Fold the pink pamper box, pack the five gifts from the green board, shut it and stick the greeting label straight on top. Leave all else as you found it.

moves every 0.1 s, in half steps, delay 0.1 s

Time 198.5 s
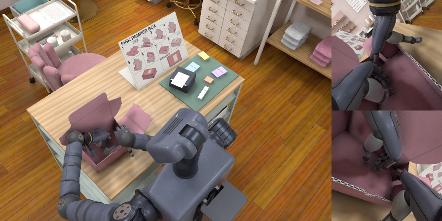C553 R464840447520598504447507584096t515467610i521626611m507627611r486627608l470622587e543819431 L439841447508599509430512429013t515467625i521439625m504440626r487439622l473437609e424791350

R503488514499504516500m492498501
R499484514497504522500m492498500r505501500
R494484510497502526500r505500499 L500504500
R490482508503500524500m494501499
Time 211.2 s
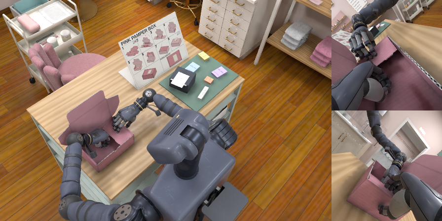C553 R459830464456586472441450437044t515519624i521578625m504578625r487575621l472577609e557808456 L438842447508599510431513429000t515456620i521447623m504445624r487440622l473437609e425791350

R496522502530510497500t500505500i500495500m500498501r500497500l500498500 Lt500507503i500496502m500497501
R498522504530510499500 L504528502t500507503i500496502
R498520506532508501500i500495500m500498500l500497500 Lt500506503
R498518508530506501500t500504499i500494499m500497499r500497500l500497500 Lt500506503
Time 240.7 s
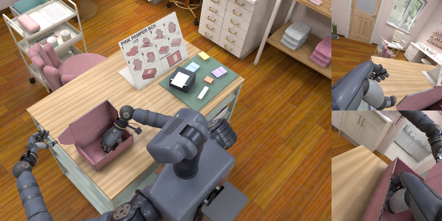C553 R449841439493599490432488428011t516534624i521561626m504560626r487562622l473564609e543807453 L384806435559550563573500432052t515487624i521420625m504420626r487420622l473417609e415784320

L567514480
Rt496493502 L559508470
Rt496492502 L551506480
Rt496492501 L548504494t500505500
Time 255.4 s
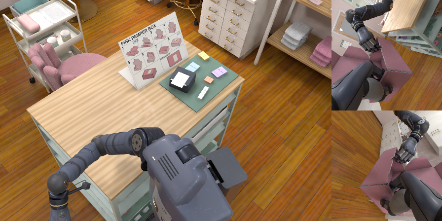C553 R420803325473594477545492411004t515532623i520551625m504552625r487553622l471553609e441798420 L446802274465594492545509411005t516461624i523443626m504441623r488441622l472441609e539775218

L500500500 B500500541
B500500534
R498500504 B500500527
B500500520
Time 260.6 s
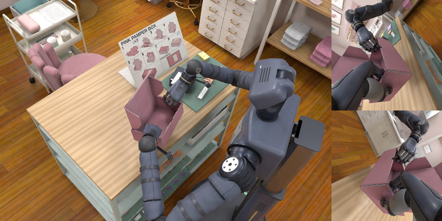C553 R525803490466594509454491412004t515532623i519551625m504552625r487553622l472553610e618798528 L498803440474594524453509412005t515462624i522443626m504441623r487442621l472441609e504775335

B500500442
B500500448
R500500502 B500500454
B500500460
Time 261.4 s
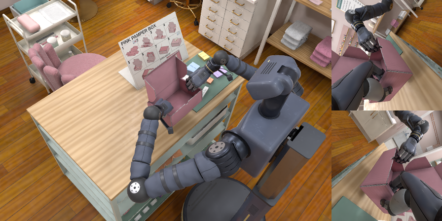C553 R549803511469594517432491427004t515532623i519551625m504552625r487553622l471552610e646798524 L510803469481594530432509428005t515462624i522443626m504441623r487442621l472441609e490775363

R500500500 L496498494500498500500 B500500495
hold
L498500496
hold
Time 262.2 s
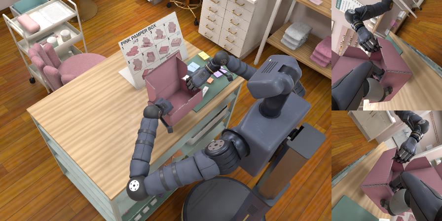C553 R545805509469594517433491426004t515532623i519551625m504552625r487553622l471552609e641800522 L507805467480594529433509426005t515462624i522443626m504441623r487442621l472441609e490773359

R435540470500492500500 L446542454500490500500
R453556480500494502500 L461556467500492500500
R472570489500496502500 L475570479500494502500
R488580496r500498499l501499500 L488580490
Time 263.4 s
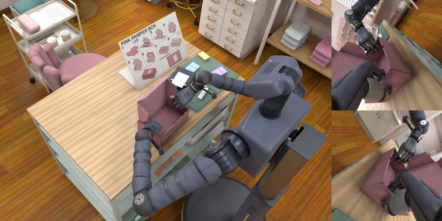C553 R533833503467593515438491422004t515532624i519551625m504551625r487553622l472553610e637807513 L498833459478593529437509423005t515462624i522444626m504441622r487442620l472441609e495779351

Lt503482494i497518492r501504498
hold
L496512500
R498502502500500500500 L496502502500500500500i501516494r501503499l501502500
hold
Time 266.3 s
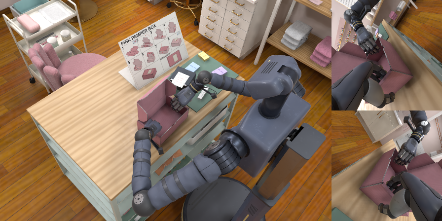C553 R533833503467593516439492421036t515521625i521572625m504572625r488573622l472575609e637807513 L497832459477593529437508423037t515479624i521427625m504427625r488427621l473425609e495778351

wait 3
R500498500 L500498500
R508472498494504494500 L506472494496498494500
R518440493490504490500 L513440485494498490500
R522420491492500490500 L515420481494500490500
R522414487494498490500 L517414483494502490500
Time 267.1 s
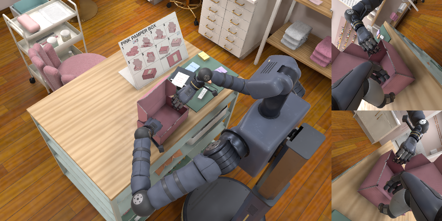C553 R535826503470595513437491423036t515521625i521572625m504572625r488573622l472575609e636806515 L499826458480595526438509422037t515479624i521427625m504427625r488427621l473425609e494775350

R514440491 L512440490494502494500
R504478496498500498500 L504480496
L500498500500500498500
hold
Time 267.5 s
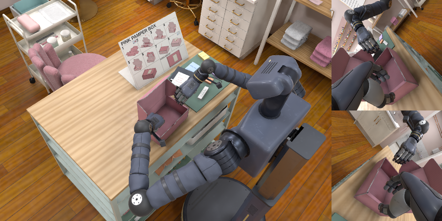C553 R538814500474596510437491422036t515521625i521572625m504572625r488573622l472575609e634802519 L501814455485596523437508423037t515479624i521427625m504427625r488427621l473425609e493771349

hold
Rt500499500i500502500m500502500r500502500l500501500 L483486473496492494500
Rt500490500i500510500m500510500r500510500l500510500 L466472443494484488500
Rt500482500i500518500m500518500r500516500l500515500 L461466431493480486500
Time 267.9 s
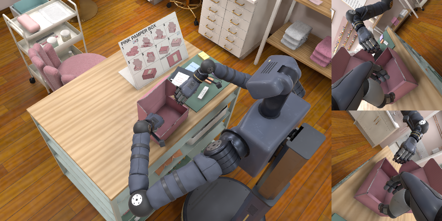C553 R538814501474596510437491422037t515521625i521573625m504573625r488573622l472575609e634802519 L500813453487597521439509421037t515479624i521427625m504427625r488427621l473425609e493769346

R504500502500502498500t500481500i500519500m500519500r500517500l500515498 L462466433493480486500
R517496513498514498500r500513500 L462466435491480486500
R531492527494528498500l500505498 L462468435491480486500
R539490533494534498500 L462468435491482486500
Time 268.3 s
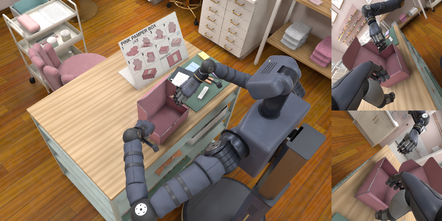C553 R539814502476596510434491425077t515501625i521593626m504593625r488592622l473591609e636802519 L491805438494599515453510412037t515479624i521427625m504427625r488427621l473425609e497756334

R539490533494534498500 L462468435492482488500
R537490531494534496500 L470476449494486490500
R537492531494534496500 L479484465496490492500
R535492533494534496500e538502493 L489492482
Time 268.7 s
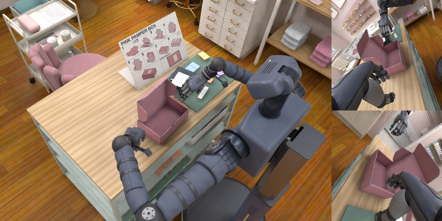C553 R548811509480597511417489446080t515499625i521594626m504594625r488595622l472595607e646802520 L484799424501600509466509406037t515479624i521427625m504427625r488427621l473425609e502743326

R533492537494534496500
R531492539494534496500
R530492543494534498500
R524494549494534498500
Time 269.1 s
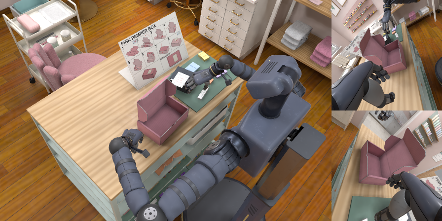C553 R556809518486598511404489473080t515499625i521594626m504594625r488595622l472595607e656801518 L483797422503600508468509406037t515479624i521427625m504427625r488427621l473425609e503741325

R518494553496534496500
R512494562496534496500
R507496572494534496500
R499498580494534496500
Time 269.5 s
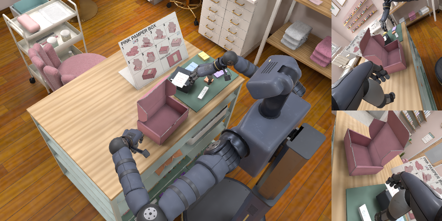C553 R560808531491599509400491500080t515499625i521594626m504594625r488595622l472595607e657800520 L483798422503600508468509406037t515479624i521427625m504427625r488427621l473425609e503741325

R489498588494534496500
R485498595496534498500
R486500597496534498500
R486500597494534496500
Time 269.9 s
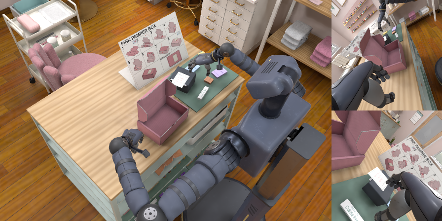C553 R559808548495600506403493523080t515499625i521594626m504594625r488595622l472595607e652798522 L483798422503600508468509406037t515479624i521427625m504427625r488427621l473425609e503741325

R484500597496534496500 L500500500
R484502597496534498500
R485508595496534498500
R485528585496530498500
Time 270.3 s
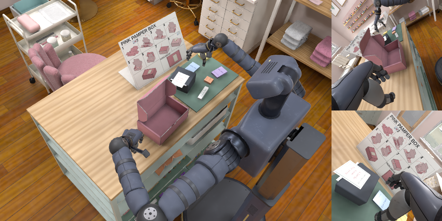C553 R555808570498600502412497548080t515499625i521594626m504594625r488595622l472595607e642794527 L483798422503600508468509406037t515479624i521427625m504427625r488427621l473425609e503741325

R489546570498524498500
R493552540500514498500
R498546512
R500528498
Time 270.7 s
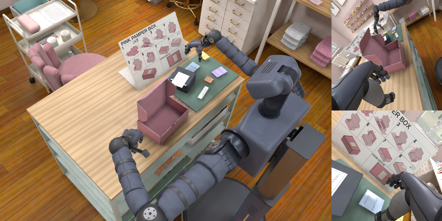C553 R553816585500600499422501563080t515499625i521594626m504594625r488595622l472595607e635793528 L482798422503600508468509406037t515479624i521427625m504427625r488427621l473425609e503741325

hold
hold
hold
R500532500500502500500
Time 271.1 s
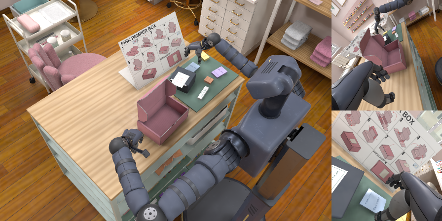C553 R553820584500600500422500563080t515499625i521594626m504594625r488595622l472595607e635794527 L483798422503600508468509406037t515479624i521427625m504427625r488427621l473425609e503741325

R502564502
R502574500500502500500
R500570500
R500556500
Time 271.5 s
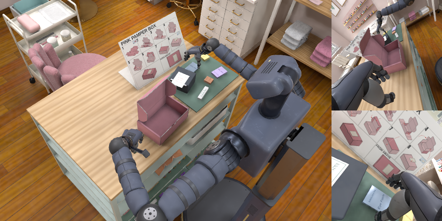C553 R553831585500600500423501564080t515499625i521594626m504594625r488595622l472595607e636797524 L483798422503600508468509406037t515479624i521427625m504427625r488427621l473425609e503741325

R500538500
R500518500
hold
hold
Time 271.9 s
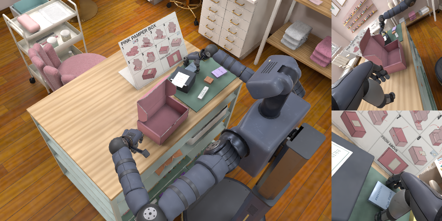C553 R553840585500600500423500564080t515499625i521594626m504594625r488595622l472595607e635799522 L483798422503600508468509406037t515479624i521427625m504427625r488427621l473425609e503741325

Rt500502500i500496500m500496500r500496500l500496502
Rt500503500m500495500
Ri500496500m500495500r500496500l500496502
Rt500503500i500496500m500495500r500495500l500495501
Ri500496500m500495500l500494501
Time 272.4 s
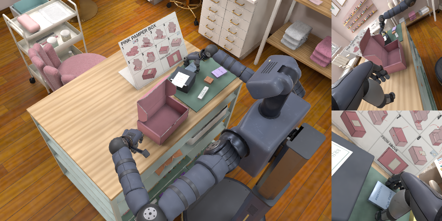C553 R553840585500600500423500564073t515502625i521590625m504590625r488591622l472592608e635799522 L483798422503600508468509406037t515479624i521427625m504427625r488427621l473425609e503741325

Rt500502500i500496500m500495500r500495500l500497500
Rt500502500i500495500m500495500r500495500l499501499
Rt500503500i500495500m500495500r500495500l499503498
Ri500495500m500495500r500495500l499503498
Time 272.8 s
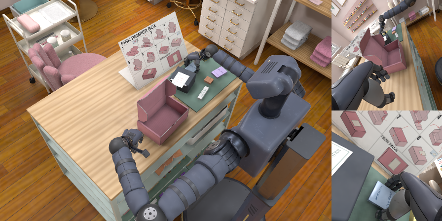C553 R553840585500600500423500564064t515505625i521584625m504583625r488584622l473583611e635799522 L483798422503600508468509406037t515479624i521427625m504427625r488427621l473425609e503741325

Rt500503500i500495500m500495500r500495500l499503498
Rt500503500i500495500m500495500r500495500l499503498
Ri500495500m500495500r500495500l499508498
Rt500498500i500495500m500501500r500495500
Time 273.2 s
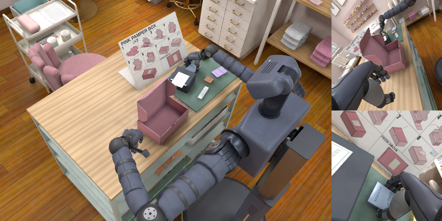C553 R553840585500600500423500564056t515507625i521579626m504578625r488579622l473582611e635799522 L483798422503600508468509406037t515479624i521427625m504427625r488427621l473425609e503741325

Rt500502500i500499500m500499500r500495500
Rt500511499i500497499m500498499
Rt501519499i500495499m500495499r500498500
Rt500519499i500493499r500498499l500499500
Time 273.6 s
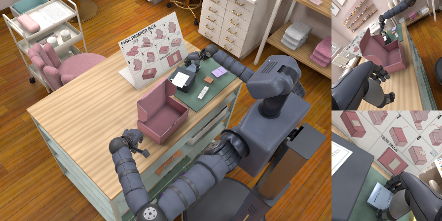C553 R553840585500600500423500564055t515506625i521576625m504577625r487575622l472590609e635799522 L483798422503600508468509406037t515479624i521427625m504427625r488427621l473425609e503741325

Rt500519498i500490499m500494499r500497499
Rt499518498
Rr500497499l500499500
Rl500498501
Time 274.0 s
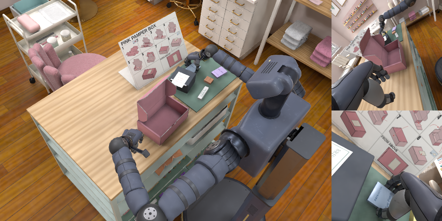C553 R553840585500600500423500564053t516509625i521576625m504576625r487576622l472589609e635799522 L483798422503600508468509406037t515479624i521427625m504427625r488427621l473425609e503741325

hold
hold
Rr501498500l500501500
hold
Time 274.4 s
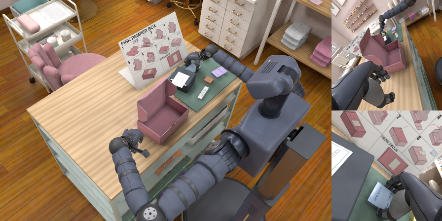C553 R553840585500600500423500564053t516509624i521576625m504576625r488576622l472588610e635799522 L483798422503600508468509406037t515479624i521427625m504427625r488427621l473425609e503741325

hold
R500456500
R500412500
R500394498
R502400490
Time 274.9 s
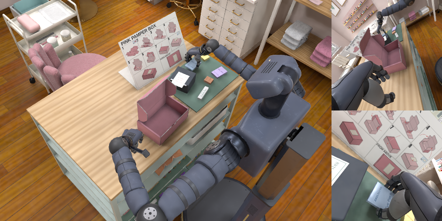C553 R553828585500600500423500564053t516509624i521576626m504576625r488576622l473588610e636797524 L483798422503600508468509406037t515479624i521427625m504427625r488427621l473425609e503741325

R501410468
R500428442
R501458418
R500484404
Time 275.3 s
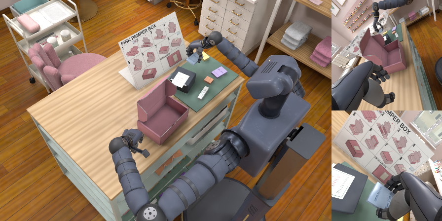C553 R553810575500600500423500564053t516509624i521576626m504576625r488576622l473588610e636794527 L483798422503600508468509406037t515479624i521427625m504427625r488427621l473425609e503741325

R500500398
R500504396498498500500
R500504396
R500502398
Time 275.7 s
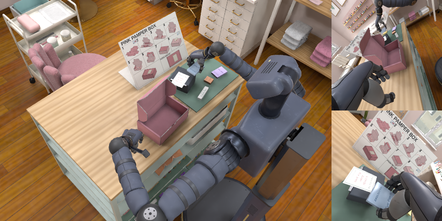C553 R553809553500600500423500564053t516509624i521576626m504576625r488576622l473588610e640800522 L483798422503600508468509406037t515479624i521427625m504427625r488427621l473425609e503741325

R498504396t498518498l500502499
R498504396500498500500
R500502398
R498502398498498498500
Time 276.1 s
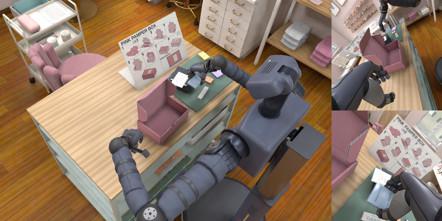C553 R553810530499600501423499563053t514509624i521576626m504576625r488576622l473587610e640806516 L483798422503600508468509406037t515479624i521427625m504427625r488427621l473425609e503741325

R490504400498498498500
R480504403
R463504407
R447504414t501518499
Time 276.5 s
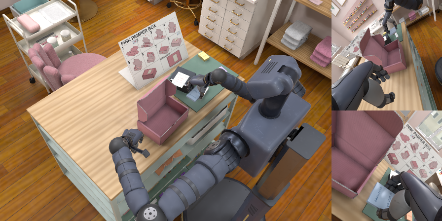C553 R549811505500600500422500563053t514508624i521576626m504576625r488576622l473587610e630811506 L483798422503600508468509406037t515479624i521427625m504427625r488427621l473425609e503741325

R435504424e425498477
R427506429e424478503
R425506431e425462517
R426506435e423454517
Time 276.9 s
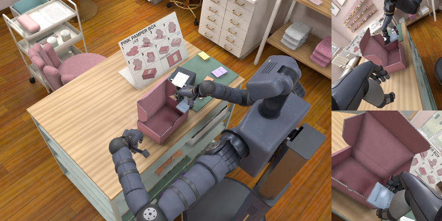C553 R536812491500600500422500563053t515508625i521576626m504576625r488576622l473587610e617810504 L483798422503600508468509406037t515479624i521427625m504427625r488427621l473425609e503741325

R422508437e424460499
R418510443e429474475
R412516459e437482462
R409528477e445474476
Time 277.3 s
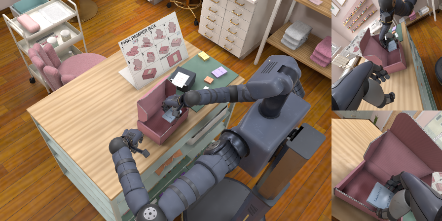C553 R518814478501600500422500563053t515508625i521576626m504576625r488576622l473587610e600801503 L482798422503600508468509406037t515479624i521427625m504427625r488427621l473425609e503741325

R418546493e458462502
R434564504e471460517
R460584507e487470522
R486592507e503490516
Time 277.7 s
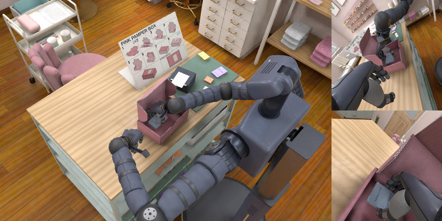C553 R501826476501600500422500563053t515508625i521576626m504576625r488576622l473587610e589793501 L482798422503600508468509406037t515479624i521427625m504427625r488427621l473425609e503741325

R498576504e512508504
R502554500e512516496
R502528500
hold
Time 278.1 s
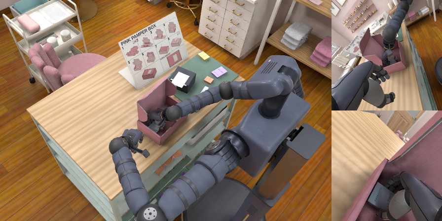C553 R500841477500600500422500563053t515508625i521576626m504576625r488576622l473587610e590793502 L483798422503600508468509406037t515479624i521427625m504427625r488427621l473425609e503741325

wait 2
Rt501509499i500495499m500497499r500499500l500501500
Rt499500500i500499500m500499500r500499500l500500501
Rt500499500i500502500m500502500r500502500l500502500
Rt500498500i500503500m500503500r500503500l500503499
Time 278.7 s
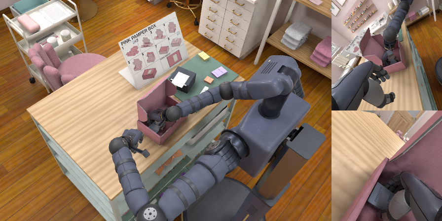C553 R500841477500600500422500563055t515506624i521576625m504576625r488576622l473587610e590794502 L482798422503600508468509406037t515479624i521427625m504427625r488427621l473425609e503741325

Rt500497500i500504500m500504500r500505500l500504499
Rt500494500i500511500m500511500r500512500l500507497
Rt500496500m500512500l499505498
Rt500501500m500511500l499503499
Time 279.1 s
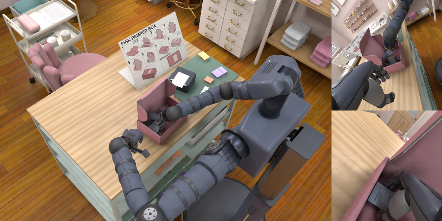C553 R500841477500600500422500563068t515502624i521585626m504584626r488585622l473592608e590794502 L483798422503600508468509406037t515479624i521427625m504427625r488427621l473425609e503741325

Rt500503500l499501500
Rt500503500l499499500
Rm500501499l500498501
Rm500500499
Rm500499500
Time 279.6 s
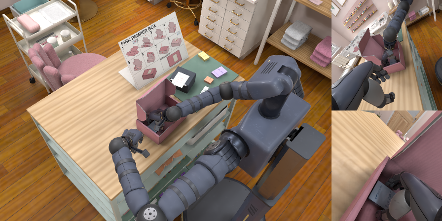C553 R500841477500600500422500563071t515504624i521589626m504592625r488590622l472591608e590794502 L483798422503600508468509406037t515479624i521427625m504427625r488427621l473425609e503741325

R500496500m500499500
R500470500m500498500
R502430500m500498500
R506404502
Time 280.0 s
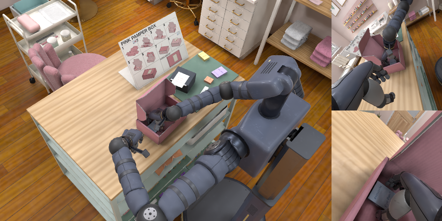C553 R500838477500600500422500563070t515504624i521589626m504591625r488590622l472591609e590793503 L482798422503600508468509406037t515479624i521427625m504427625r488427621l473425609e503741325

R510396504e485460523
R508420504
R504462502
hold
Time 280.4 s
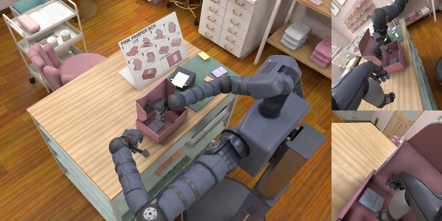C553 R502818477500600500422500563070t515504624i521589626m504589625r488590622l473591609e587786507 L483797422503600508468509406037t515479624i521427625m504427625r488427621l473425609e503741325

hold
hold
R542486492t500496500i500504500m500503500r500504500l500504499
R584474489
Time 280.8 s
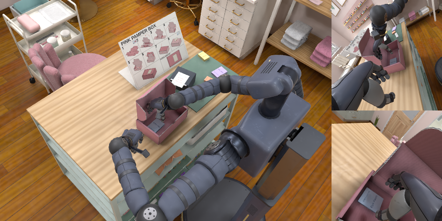C553 R503817477500600500422500563070t515504624i521589626m504589625r488590622l473591609e587786507 L482798422503600508468509406037t515479624i521427625m504427625r488427621l473425609e503741325

R600472502t500497500m500503500
R599476522e558504552
R592484543e565480570
R586490557e577476571
